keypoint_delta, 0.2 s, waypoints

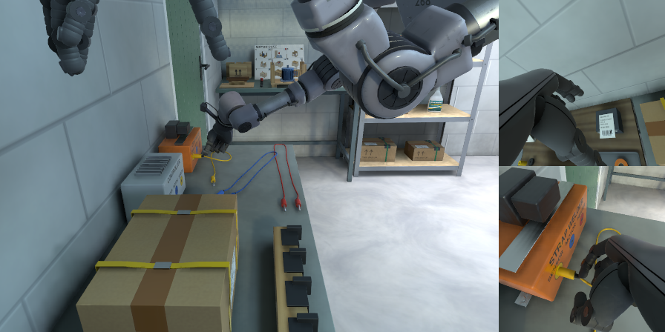R -166 442 1124, -51 83 -24, 4 30 95, 10, tips 15 29 108, 22 64 109, 5 44 74, -11 40 66, -27 38 59. L -81 24 301, 0 100 0, 93 0 37, 96, tips 15 12 123, 26 -105 124, 5 -106 125, -16 -106 122, -40 -102 103. Base. Camera 498, -1 40 92, 100 2 0

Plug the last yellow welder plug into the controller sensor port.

R500503502512496478502499486t500500500i500501500m500500500r500500499l500500499 L500500500500500500500500500 B500500501
